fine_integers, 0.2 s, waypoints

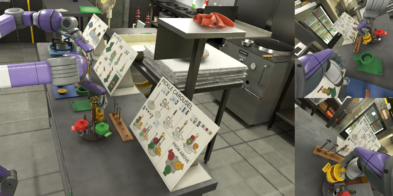R 520 -98 109, -6 -25 -97, 91 -41 6, 9, tips 14 34 124, 23 58 126, 6 60 125, -10 42 58. L 538 222 202, 0 0 -100, -66 75 -1, 33, tips 15 -23 124, 24 -70 125, 6 -70 125, -10 -40 66. Base. Camera 250 -1068 748, 41 77 -49, 90 -42 11
51958,-9842,10903,24784,15855,-2754,950,1449,3443,12438,2342,5821,12556,622,5964,12511,-969,4212,5826,53821,22169,20204,-11070,29384,-91,3259,1484,-2284,12401,2370,-7049,12526,603,-7036,12539,-986,-4022,6580,0,0,0

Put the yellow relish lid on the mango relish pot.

51978,-9833,10845,24793,15866,-2773,0,1460,4015,12300,2302,5661,12512,602,5580,12331,-968,4212,5845,53813,22162,20203,-11070,29383,-90,3260,1491,-2238,12419,2358,-7059,12548,605,-7032,12543,-984,-4022,6589,1,-6,-2
